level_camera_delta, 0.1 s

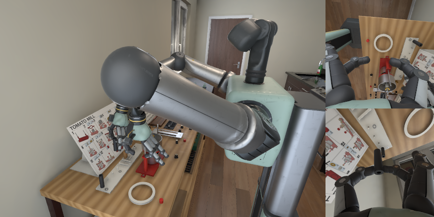R -230 463 753, -24 94 -24, 71 0 -71, 13, tips 0 -19 128, 23 79 145, 0 12 131, -23 78 145. L -86 422 580, 1 100 0, -94 1 33, 42, tips 0 31 129, 23 -100 131, 0 -29 131, -23 -101 130. Base. Camera 676, 0 36 93, 100 -1 0

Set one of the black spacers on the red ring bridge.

R533480532499496499487t500506497i500499500m500491495r500500500 L500500500500500500501t500500500i500497497m500500500r500499499 B500500500
